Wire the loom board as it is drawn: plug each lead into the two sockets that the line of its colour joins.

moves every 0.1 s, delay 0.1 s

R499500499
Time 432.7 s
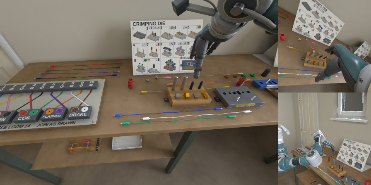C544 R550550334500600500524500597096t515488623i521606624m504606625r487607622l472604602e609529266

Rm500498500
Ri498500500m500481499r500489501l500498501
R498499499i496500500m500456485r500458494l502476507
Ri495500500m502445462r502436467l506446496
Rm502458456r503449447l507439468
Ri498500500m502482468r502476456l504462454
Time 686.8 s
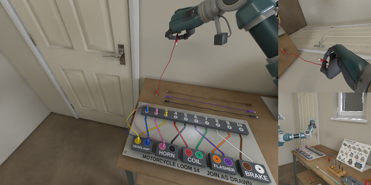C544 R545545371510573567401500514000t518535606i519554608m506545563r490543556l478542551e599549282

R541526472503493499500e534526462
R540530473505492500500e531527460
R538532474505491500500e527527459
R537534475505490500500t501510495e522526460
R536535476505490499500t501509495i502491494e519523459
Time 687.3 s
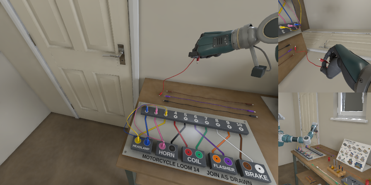C544 R565559358500568573400500501000t518536606i519555608m506545563r490543556l478542551e615562262

R535537477506490500500t501508496i502492495r500501499
R530542480506490500500t501505498i501495497
R523547483505490500500
R509550485506489500500
R493547485506489501500
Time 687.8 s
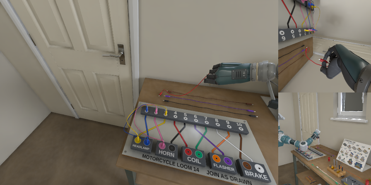C544 R580580348486560578402500483000t518535606i519555608m506545563r490543556l478542551e622574243

R473537484506489501500
R458524483506489501500e498513491
R449516482506490501500
R449515482505490502500
R451519483504490502500
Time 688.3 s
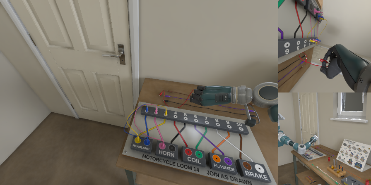C544 R563595339470551580407500464000t518535606i519555608m506545563r490543556l478542551e622582236

R458523486504492502500
R473527492502495501500
R488528496
R497522499
R499514499e499503497
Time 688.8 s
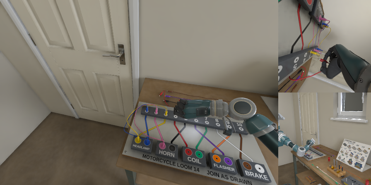C544 R548608335460547579411500455000t518535606i519555608m506545563r490543556l478542551e618591236

R500509500
R500506500
R499504499
hold
hold
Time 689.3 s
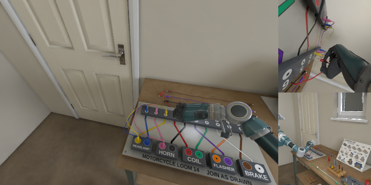C544 R548612335460547579411500455000t518535606i519555608m506545563r490543556l478542551e617593235

hold
hold
R499488501499502499500
R499476504498505499500
R498461507497508498500
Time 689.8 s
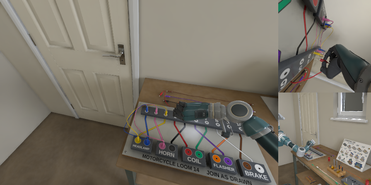C544 R548609335462548579410500457000t518535606i519555608m506545563r490543556l478542551e618592235

R497452509495510498500
R495445513494511498500e505471523
R493445518493511498500
R490447524493512499500
R487449528493512499500
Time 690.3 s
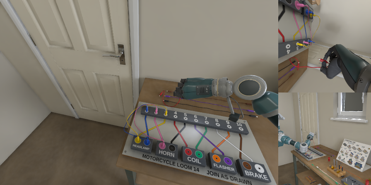C544 R548584343479557579403500474000t518535606i519555608m506545563r490543556l478542551e620580245

R484451530494512499500
R483452531494512499500
R483453532493512499500t500506497i501494496
R483453533493512500500t500507496i501493495
R483453533493512500500t500508496i501492495
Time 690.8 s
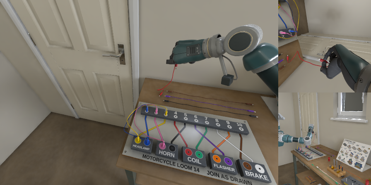C544 R541560359497567574400500495000t518536606i519555608m506545563r490543556l478542551e611566268

R484453532494512500500t501509495i502491494
R486455528495511500500t501511495i502490494e470458526
R488458523496509501500t501512494i502489493
R491462517498506501500i500488492
R492465513t502510495i500490493
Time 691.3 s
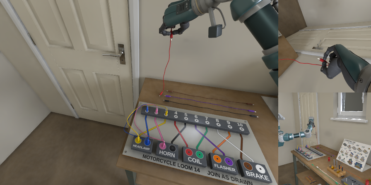C544 R536538374509574566401500514000t517536606i521555608m506545563r490543556l478542551e596545284

R493466511t501508496i500491494
R494467509t501505497i501494496
R494470508
R495475506500500499500
R496485503
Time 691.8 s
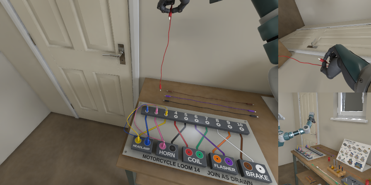C544 R533522379510574566401500515000t518535606i519555608m506545563r490543556l478542551e584532289

hold
hold
hold
hold
hold
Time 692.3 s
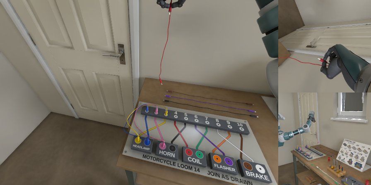C544 R533519380510574566401500515000t518535606i519555608m506545563r490543556l478542551e581529289

hold
hold
hold
hold
hold
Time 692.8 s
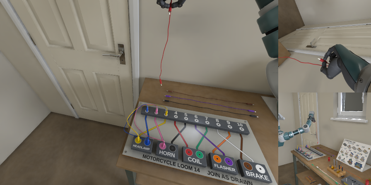C544 R533519380510574566401500515000t518535606i519555608m506545563r490543556l478542551e581529289

hold
hold
hold
hold
hold
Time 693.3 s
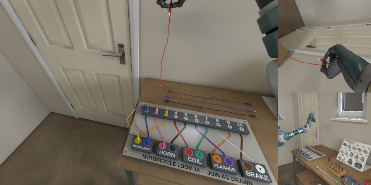C544 R533519380510574566401500515000t518535606i519555608m506545563r490543556l478542551e581529289

hold
hold
hold
hold
hold
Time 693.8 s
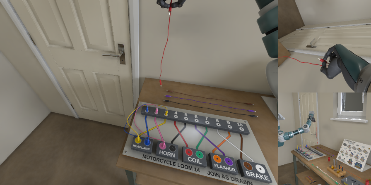C544 R533519380510574566401500515000t518535606i519555608m506545563r490543556l478542551e581529289

hold
hold
hold
hold
hold
hold
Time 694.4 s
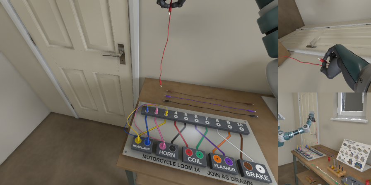C544 R533519380510574566401500515000t518535606i519555608m506545563r490543556l478542551e581529289

hold
hold
R496500501500504500500
R493502503500508500500
R488503505499512500500
R485504507499516501500
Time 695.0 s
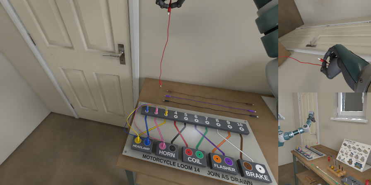C544 R532520381514574566402500520000t518535606i519555608m506545563r490543556l478542551e580529289

R484505508499518501500
R484506509499519500500
R485505509499520501500e481488504
R484505509499520501500
R485505509499519501500
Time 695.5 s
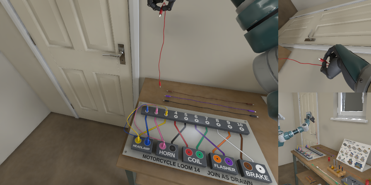C544 R526523385532576556413500550000t518535606i519555608m506545563r490543556l478542551e573525291

R484506510499519501500
R484506510499519501500
R484506510499519500500e463488503
R486506509499520500500e459487501
R487505508500520501500e456489500
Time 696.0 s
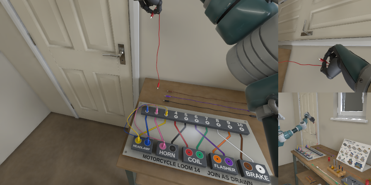C544 R520526390548578541435500576000t518535606i519555608m506545563r490543556l478542551e558520293

R488506507500518501500e455496500
R491507506500516501500
R493511505500512501500
R496514503500507500500
R499518501
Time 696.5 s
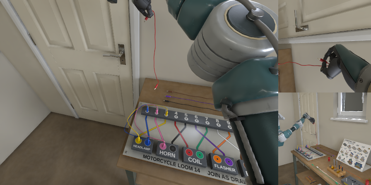C544 R515530394557579524461500592000t518535606i519555608m506545563r490543556l478542551e538518294

R502521498
R506522497e522515507
R509520495
R514518493
R521515490
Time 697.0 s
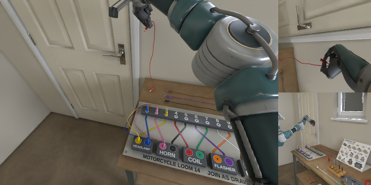C544 R517540394558578523463500593000t518535606i519555608m506545563r490543556l478542551e545523296

R527511488t501506497
R530508487
R531506486t501506498
R531506486
R531507486e535504490
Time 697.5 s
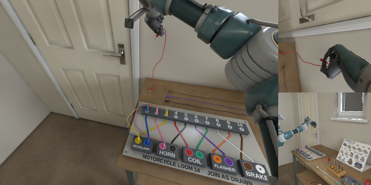C544 R530546388558578523463500593000t518535606i519555608m506545563r490543556l478542551e565527295

R530507486500498500500
R532507484500493499500
R534508483500487498500
R536509482501485498500
R535509482501484498500
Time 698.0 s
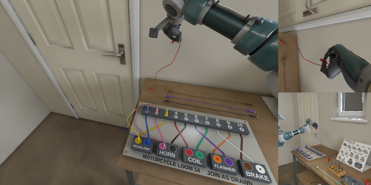C544 R547550381556578529454500589000t518535607i519555608m506545563r490543556l478542551e586531287

R535509482501484498500e542515471
R535509482501484498500e539514469
R535508482502485499500t501506497
R533508483502486499500i500495497
R528508486501488499500
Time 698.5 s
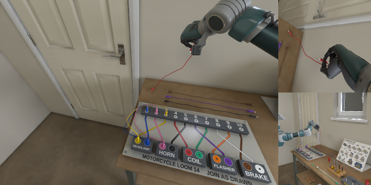C544 R565555373548575546431500572000t518535607i519555608m506545563r490543556l478542551e607539272

R521506490501490499500
R510502494
hold
R498499499
hold
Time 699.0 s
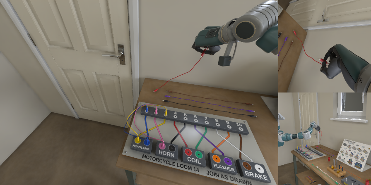C544 R574558369541574553422499562000t518535606i519555608m506545563r490543556l478542551e614544263

hold
hold
hold
R499499500
hold
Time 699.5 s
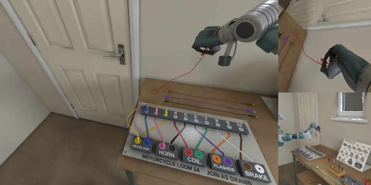C544 R574558369542574553422499562000t518535606i519555608m506545563r490543556l478542551e614544263

hold
hold
hold
hold
hold
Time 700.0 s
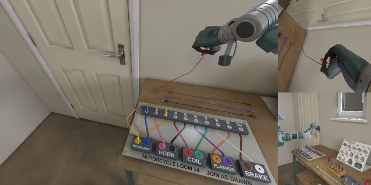C544 R574558369542574553422499562000t518535606i519555608m506545563r490543556l478542551e614544264

hold
hold
hold
hold
hold
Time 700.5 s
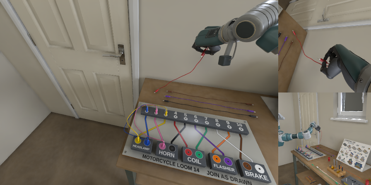C544 R574558369542574553422499562000t518535606i519555608m506545563r490543556l478542551e614544264

hold
hold
hold
hold
hold
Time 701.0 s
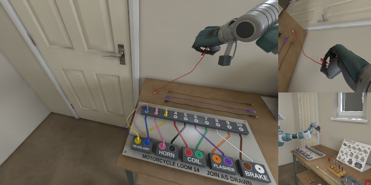C544 R574558369542574553422499562000t518535606i519555608m506545563r490543556l478542551e614544264

hold
hold
hold
hold
R493500491500498499500
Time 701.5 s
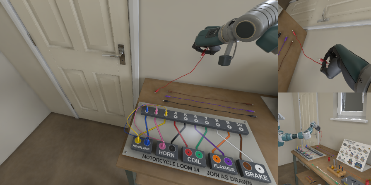C544 R574558369542574553422499562000t518535606i519555608m506545563r490543556l478542551e614544264

R486501482501496499500
R480501473502494498500
R477501469502494498500e509501485
R476501468501494498500e508500486
R477501469501493499500e508499485
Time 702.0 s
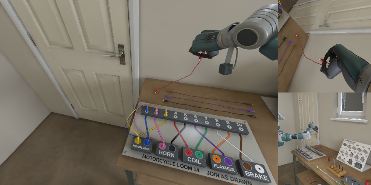C544 R568558360539572557418500557000t518535606i519555608m506545563r490543556l478542551e617544259

R480501471502494499500t500506497i501494497e507500486
R483502473502495499500e507501486
R484501474501495499500e506504489
R485501475501495499500e506502488
R485501474501495499500e505503489
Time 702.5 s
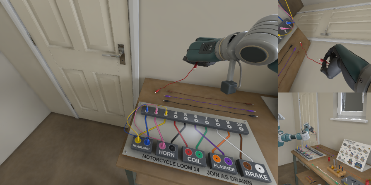C544 R558558346535569563412500548000t517535606i519555609m506545563r490543556l478542551e620544252

R485501474501495499500e505501488
R486501476501495499500
R488500480501496499500
R492500488
R496500496500499500500
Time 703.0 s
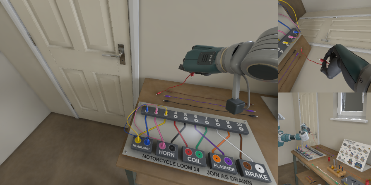C544 R552559335530567568409500540000t517535606i519555609m506545563r490543556l478542551e623545247

hold
hold
R499499499
hold
hold
hold
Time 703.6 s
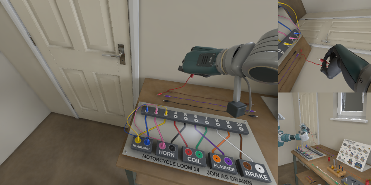C544 R551559334530567568408500540000t517535606i519555609m506545563r490543556l478542551e623545247

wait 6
R498506499502496499500
R498513499503492499500
R499522499504487499500
R499526499504484499500
R499529499505482499500
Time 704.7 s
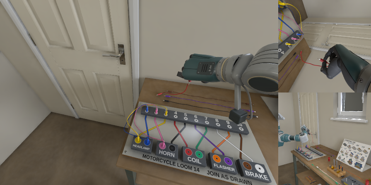C544 R550565334521564574404500527000t517535606i519555609m506545563r490543556l478542551e624548244

R499530500506481499500
R499532500506481499500
R499532500506481499500
R499531500506481500500
R500531501506480500500
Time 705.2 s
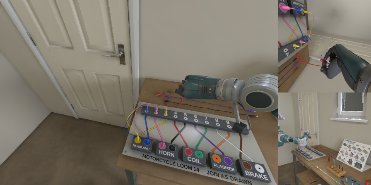C544 R549581334495557582400500494000t517535606i519555609m506545563r490543556l478542551e627557236

R500531502506480500500
R499532501506481501500
R498532501506482502500e495524505
R499533501505483501500e495522505
R498534501503489500500e495519505
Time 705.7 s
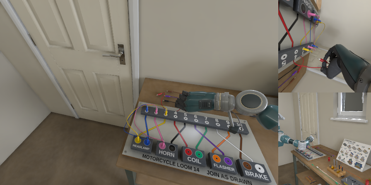C544 R548597335466548581408499461000t517535606i519555609m506545563r490543556l478542551e625569236

R498533500e496516501
R498525499e497511500
R499515499e498507499
R499509499e499504500
R499507500
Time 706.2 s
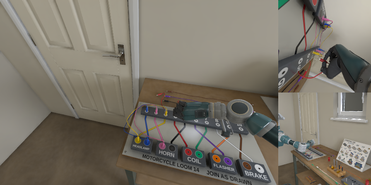C544 R548610335461547579411500455000t517535606i519555609m506545563r490543556l478542551e623577237

R499504500
hold
hold
hold
hold
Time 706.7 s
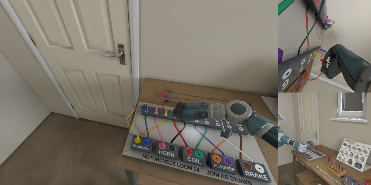C544 R548612335461547579411500455000t517535606i519555609m506545563r490543556l478542551e623577237

hold
hold
hold
hold
R498499499
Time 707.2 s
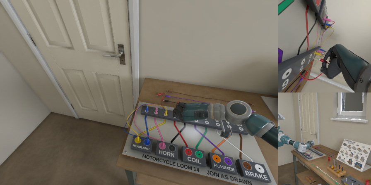C544 R548612335461547579411500455000t517535606i519555609m506545563r490543556l478542551e623577237

hold
hold
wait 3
R498506501499500501500
R498513503498500503500
R498516504497500503500
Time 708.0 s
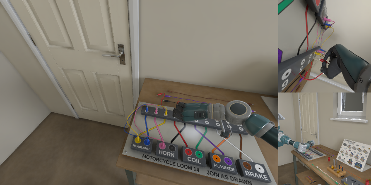C544 R548612335460547579411500455000t517535606i519555609m506545563r490543556l478542551e623577238

R499514503497500503500
R499509501
R499506499
R500504498
R499504498
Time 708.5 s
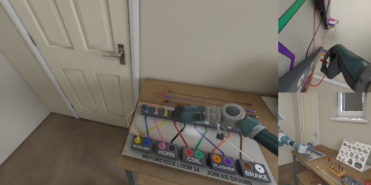C544 R548618336458548577411494455000t517535606i519555609m506545563r490543556l478542551e621582239

R499502497
R500501496
R500501494i502493495
R500501493t501507496i502491494
Rt502509496
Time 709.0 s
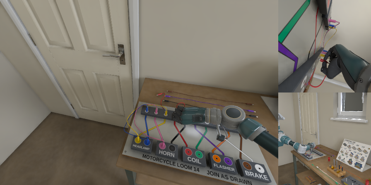C544 R548619335458548577411494455000t517536606i519555609m506545563r490543556l478542551e622582238

Rt502510495i502490493
R498500501t502511494i502489492
R498501501t503512494i503488492
Rt502512494
R498502500
